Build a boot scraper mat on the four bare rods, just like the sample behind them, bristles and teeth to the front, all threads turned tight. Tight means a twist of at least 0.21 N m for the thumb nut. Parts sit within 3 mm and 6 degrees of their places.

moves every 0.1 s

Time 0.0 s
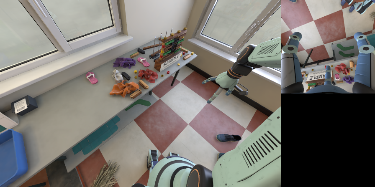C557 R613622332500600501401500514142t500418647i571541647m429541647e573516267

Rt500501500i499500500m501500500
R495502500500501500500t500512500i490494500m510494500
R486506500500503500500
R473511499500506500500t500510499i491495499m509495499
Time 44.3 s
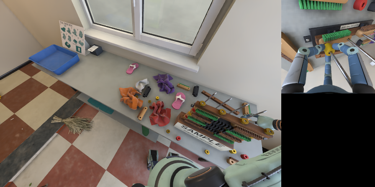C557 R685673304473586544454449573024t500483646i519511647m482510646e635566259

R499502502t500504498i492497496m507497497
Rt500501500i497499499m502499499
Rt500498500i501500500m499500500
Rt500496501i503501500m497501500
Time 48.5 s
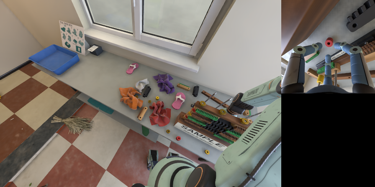C557 R643676301505599484523514596037t500473646i523514646m477513646e603542282

R500507500
R500502500
hold
hold
R499506499
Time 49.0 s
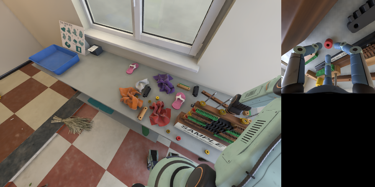C557 R643680302505599485523514596037t500473646i523514646m477513646e604544282

R499512499500501500500
R500515499
R500515498t500505500i496497500m505497500
R500512498t500502500i499499500m501499500
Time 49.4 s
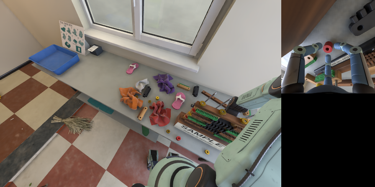C557 R643686301505599485524514596036t500474646i523513646m478513646e606548284

R500507499t500504499i494497498m506497498
R500503499t500504500i496498500m504498500
hold
Rt500503501i498499501
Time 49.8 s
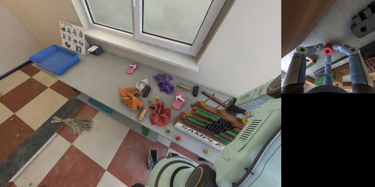C557 R643687300505599485524514596026t500479646i518511646m482511646e607549285

Rt500500499i499499499m501499499
R500501500t500504498i495497497m506497497
Rt500505497i493496496m508496496
Rm507496497
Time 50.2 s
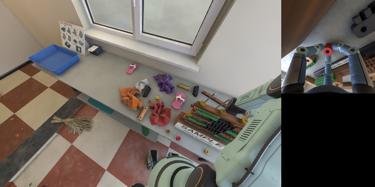C557 R643688300505599485524514596024t500480646i517510645m483510646e607549285

Rt500505498
R500498500
R500491501
R499480502
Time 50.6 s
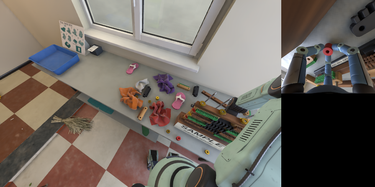C557 R643685301505599485524514596024t500480646i517510645m483510646e606548284

R499464502
R499451502
R498445501500498501500
R499442501500497501500
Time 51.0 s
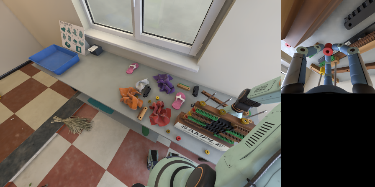C557 R642663302505599486522513597024t500480646i517510645m483510646e599535277

R499442501500496500500
R497443503500495500500
R493445511499494500500
R489449521499493500500
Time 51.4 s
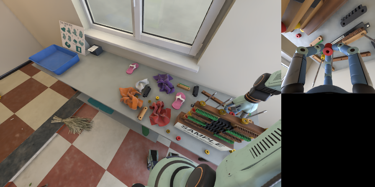C557 R640638305507599486514513598024t500480646i517510645m483510646e588522268

R484457531499493500500
R480463539500493500500
R478467544500493501500
R477471544500494501500
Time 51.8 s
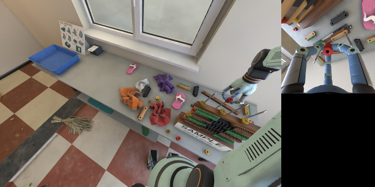C557 R631622322508599487503513599024t500480646i517510645m483510646e580519268

R480477541500495500500
R483482536500496500500
R490489526
R496495516500499500500
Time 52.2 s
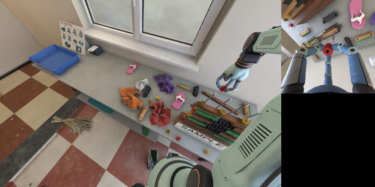C557 R625615336509599487499513599024t500480646i517510645m483510646e578521274

R499499507
hold
hold
hold
R500509500501499501500
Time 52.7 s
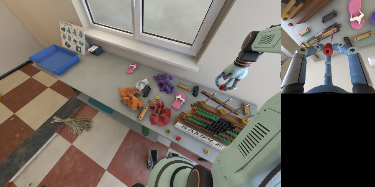C557 R625615337509599487498513599024t500480646i517510645m483510646e578522275

R499518501
R499521501501500501500
R499519501
R499514500501500500500
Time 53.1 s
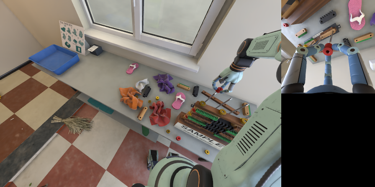C557 R624623337508599488497512599024t500480646i517510645m483510646e579524277

R500509500
R500507500
R500508500
R500510500
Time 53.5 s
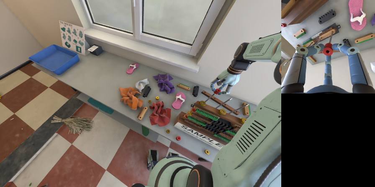C557 R624627337508599489497511599024t500480646i517510645m483510646e579525278

R500512500500500499500
R499513500498500495500
R498514501496500490500
R498516501496500487500
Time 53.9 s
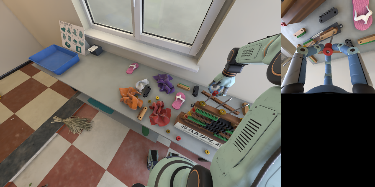C557 R624632337515598486498515599024t500480646i517510645m483510646e579527281

R498517500496500486500
R498517501496500487500
R498517501495499487500
R499518501495499487500i495497499m508495496
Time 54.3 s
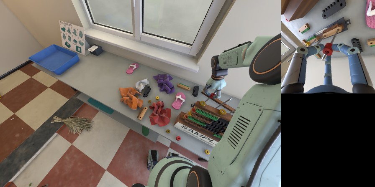C557 R624640337534592479501521598024t500480646i517510645m482510646e575530286

R499520501496500487500t500503499i497499500m506497497
R499529500498500492500
R500538500499500497500
R500542500i496498499
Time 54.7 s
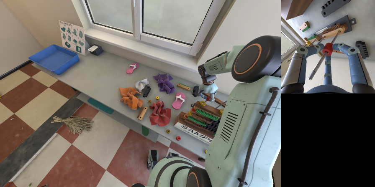C557 R624652338545586476504525597025t500479646i518511646m482510646e575538294

R500542500t500505498i494496498
R501542500t500506498i493496497m507496497
R501540500
R500528500
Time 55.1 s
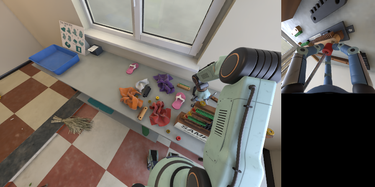C557 R624668338545586475505525597025t500479646i518510645m483510646e577549301

R500513500
R500504500t500504498i496498499m505498498
Rt500503499i497499500m504498499
Rt500501500i499500500m502499500
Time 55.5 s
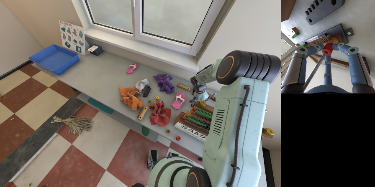C557 R624673338545586476504525597025t500478646i518510645m482510646e577551302

Rt500499500i501501500m499501500
Rt500497500i503502500m498502500
Rt500495499i505503500m496503499
Rt500493500i509505502m494504500
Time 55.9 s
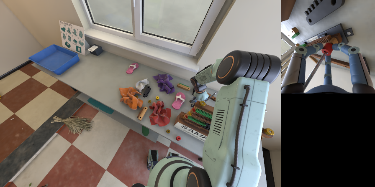C557 R624674338545586476504525597030t500475646i518511644m480511646e577551302

Rt500495500i511506502
Ri512507503
Ri512507503
Ri503502501m499501500
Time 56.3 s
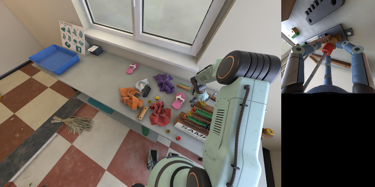C557 R624674338545586476504525597045t500470646i529517647m475514646e577551302

Ri497499500
Ri496498499
hold
R500499500i498499500
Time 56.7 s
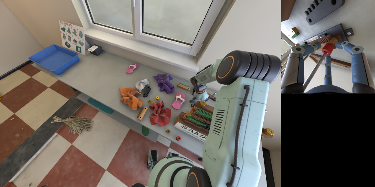C557 R624674338545586476504525597044t500470646i527516646m474515646e577551302

R498495501
R494490503
R489483506
R484477508
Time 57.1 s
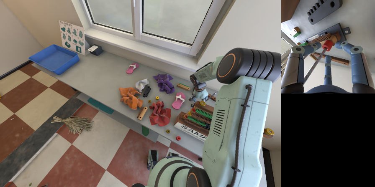C557 R620668339545586476504525597043t500470646i526515647m474515646e575548301

R480475511
R476479512t500494500i505503500m495503500
R465484510t500482500i516509500m484509500
R454489508499498501500t500482500i516509500m484509500
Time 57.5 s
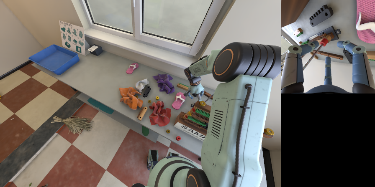C557 R607659344545586476504525597064t500459647i534520647m466520647e568543299

R447495507497492504500
R446501506494485508500
R449502506493480511500
R452501507492477513500
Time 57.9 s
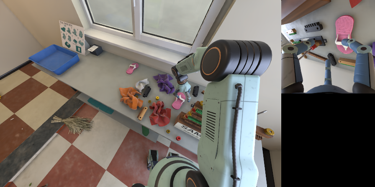C557 R583659347540589479477532592081t500451646i542524647m458524646e558541299

R454501507492474513500
R456501507493473513500
R458501507494472513500
R459500506494471513500
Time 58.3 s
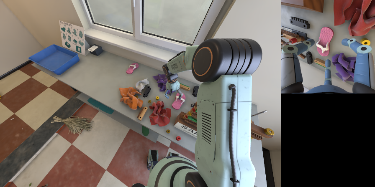C557 R564660350531594484436533569081t500451646i542525647m458524646e551540298

R461501506495471512500
R461501507495470512500
R461502508496470512500
R461503509497469511500
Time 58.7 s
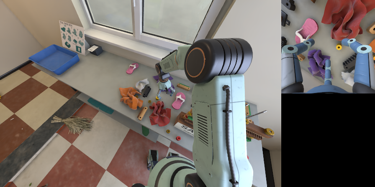C557 R546660353520597490407522530081t500451646i542525647m458524646e545539297

R462504510498470510500
R462504512499470510500
R463506516500469510500
R466510520500469509500
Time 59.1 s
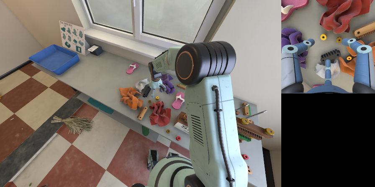C557 R531662359511599495401511490081t500451646i542525647m458524646e540542299

R471516526501470509500
R477521531502473508500
R485527530502478506500
R491530524502483504500
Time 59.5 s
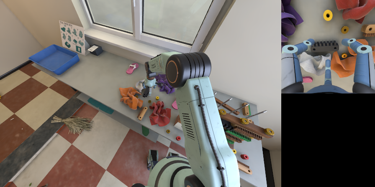C557 R520673372501600499414501449081t500451646i542525647m458524646e537554306

R495525516502491503500
R498516508
R500507503
R501502501501500500500
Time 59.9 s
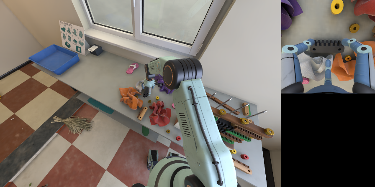C557 R519678375500600500417500445081t500451646i542525647m458524646e536562309

hold
R500500500
R500501500
R500506502
R500512503499501500500t500506500i495497500m505497500
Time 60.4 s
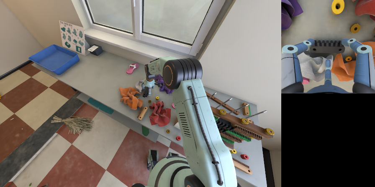C557 R519680376500600501417500444081t500451646i542525647m458524646e536563310

R500516502t500512500i490494500m511494500
R500516501t500512500i490494500
R500512501t500512500i490494500m510494500
R500508500t500502500i498499500m501499500
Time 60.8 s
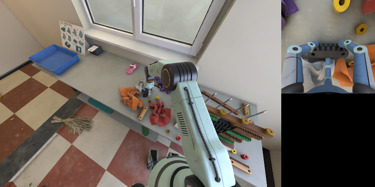C557 R519686377500600500416500445057t500464647i532519647m468518647e536568311

Rt500504499i494496498m506497499
Rt500507498i490495497m511494497
hold
Ri493497498
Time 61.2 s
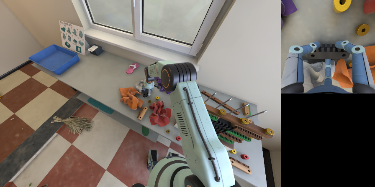C557 R519687376500600500416500445050t500468646i528515646m469518646e536569312

Rt500505499i494498499
Rt500505499
Ri494499499
Rt500505499i493499499
hold
Rt500505499i493499498m511493497
hold
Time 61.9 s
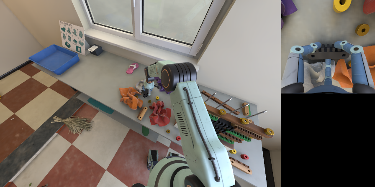C557 R519687376500600500416500445047t500470646i526512646m469518647e536568312

hold
R503492499
R507481496
R516468490500502499500
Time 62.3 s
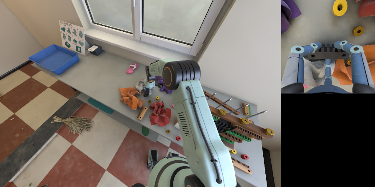C557 R521681375500600500416500445046t500470646i526512645m469518647e537565310

R526458485500505499500
R534456480500508500500
R538460478500511500500
R540462477499513500500
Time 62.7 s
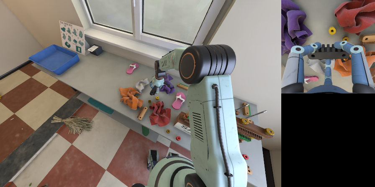C557 R536663367500600501409501458046t500470646i526512645m469518647e545546302

R540462477499515500500
R541463477499517500500
R543465477499518500500
R544467478499519500500
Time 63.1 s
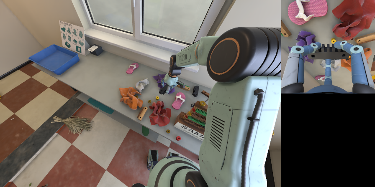C557 R554648356500600501402500482046t500470646i526512645m469518647e554531290

R544468479499520500500
R544469480499520500500
R545469480499521499500
R545470479499522499500
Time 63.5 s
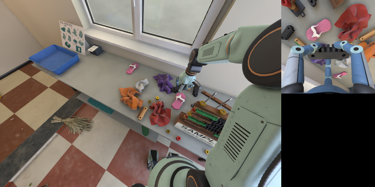C557 R574634347500600500401500513046t500470646i526512645m469518647e561522279

R545472479499522500500
R545474479499521500500
R547475480499521500500
R549477479499521499500
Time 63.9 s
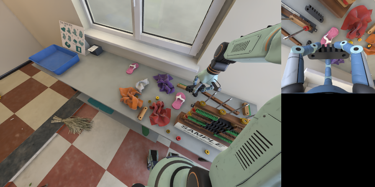C557 R594623338499600500410499544046t500470646i526512645m469518647e567516269

R550479479499521499500
R550480479499520500500
R550482480499519500500
R553484481499518499500
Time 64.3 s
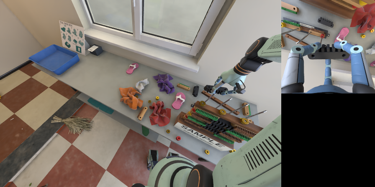C557 R616614329498600500428499569046t500470646i526512645m469518647e572515264

R555486482499517499500
R555488482500515499500
R554489483500513499500
R550490484499511499500
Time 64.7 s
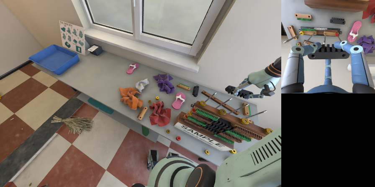C557 R640609321499600500444499583046t500470646i526512645m469518647e581517264

R541491487499508500500
R529494491500504500500
R517497495500502499500
R507498498
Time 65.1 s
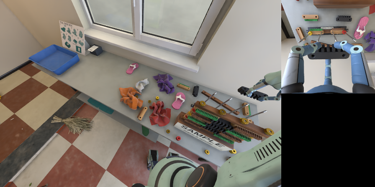C557 R652607317499600499450500587046t500470646i526512645m469518647e588520264

hold
hold
R501512500501500499500
R502524500501500498500
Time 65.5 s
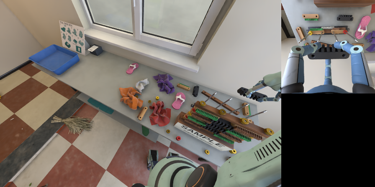C557 R652610317500600500450500587046t500470646i526512645m469518647e589520264

R502530499
R501530500501500499500
R500525500
R499517500
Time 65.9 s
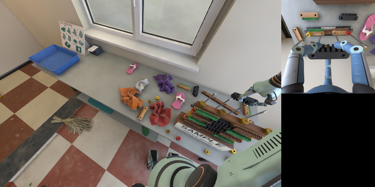C557 R653622317501600501450500587046t500470646i526512645m469518647e591523266

R500510500
R500507499
R499506498
R499504498
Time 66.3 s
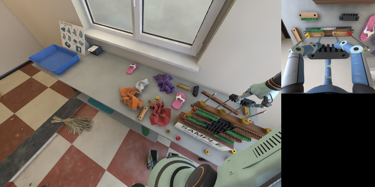C557 R652625317501600501450500587046t500470646i526512645m469518647e592523267

R500503501
R502503503
R501504502
R500505499
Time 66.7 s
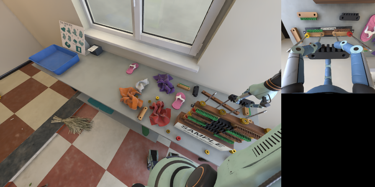C557 R653627318501600501450500587046t500470646i526512645m469518647e592524268

R499507499
R499511500
R500520500503500498500
R500528499507500496500
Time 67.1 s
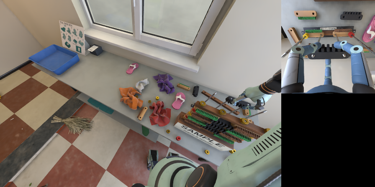C557 R653634317503600504450498587046t500470646i526512645m469518647e593525269

R499533498509500496500
R500535499508500496500
R500538500505500497500
R500540501
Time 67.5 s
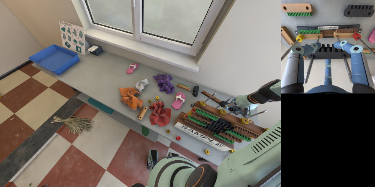C557 R653650317507599513450492586046t500470646i525511645m469518647e596528270

R501541501
R501540501
R500540500
R500538500t500505499i494502499
